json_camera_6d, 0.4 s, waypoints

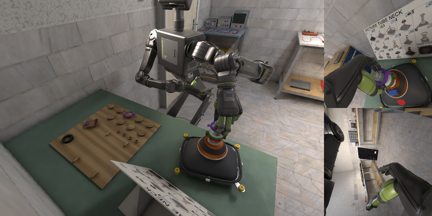R 275 -168 968, 79 -59 16, 61 79 -8, 96, tips 15 -12 123, 21 106 124, 4 106 125, -13 107 122, -28 104 102. L 207 64 555, 2 80 60, 4 -60 80, 50, tips 15 -14 124, 24 -79 125, 6 -79 125, -10 -41 59, -22 -40 53. Base. Camera 650, -3 -78 -62
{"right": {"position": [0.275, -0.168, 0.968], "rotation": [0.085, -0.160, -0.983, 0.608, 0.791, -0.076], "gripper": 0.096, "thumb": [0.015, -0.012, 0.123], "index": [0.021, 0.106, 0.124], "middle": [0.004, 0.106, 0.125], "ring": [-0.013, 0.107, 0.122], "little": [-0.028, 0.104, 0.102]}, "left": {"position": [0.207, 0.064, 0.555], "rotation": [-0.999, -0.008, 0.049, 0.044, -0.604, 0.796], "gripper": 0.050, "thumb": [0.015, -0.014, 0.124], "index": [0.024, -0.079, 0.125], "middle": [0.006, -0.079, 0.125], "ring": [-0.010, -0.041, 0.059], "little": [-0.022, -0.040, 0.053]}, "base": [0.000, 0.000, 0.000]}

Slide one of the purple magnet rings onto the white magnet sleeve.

{"right": {"position": [0.275, -0.168, 0.968], "rotation": [0.084, -0.160, -0.983, 0.608, 0.790, -0.077], "gripper": 0.096, "thumb": [0.015, -0.012, 0.123], "index": [0.021, 0.106, 0.124], "middle": [0.004, 0.106, 0.125], "ring": [-0.013, 0.107, 0.122], "little": [-0.028, 0.104, 0.102]}, "left": {"position": [0.207, 0.066, 0.557], "rotation": [-0.999, -0.008, 0.049, 0.044, -0.605, 0.795], "gripper": 0.036, "thumb": [0.016, -0.020, 0.124], "index": [0.024, -0.075, 0.125], "middle": [0.006, -0.077, 0.125], "ring": [-0.010, -0.041, 0.059], "little": [-0.021, -0.040, 0.053]}, "base": [0.000, 0.000, 0.000]}
